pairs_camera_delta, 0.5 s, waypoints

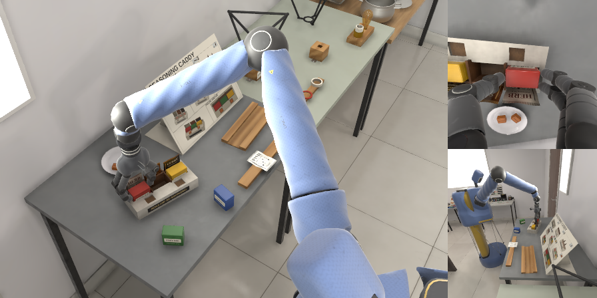R -289 129 1616, 0 70 72, -78 45 -44, 70, tips 0 -47 177, 15 46 178, -15 46 178. Base. Camera 1333, 0 -69 -72

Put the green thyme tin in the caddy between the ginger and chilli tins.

position x=+5 y=-13 z=-23 grip=+10 thumb thumb_x=+0 thumb_y=-6 thumb_z=+0 index index_x=+0 index_y=+5 index_z=+0 middle middle_x=+0 middle_y=+5 middle_z=+0 | base forward=+0 left=+1 turn_left=+0.0
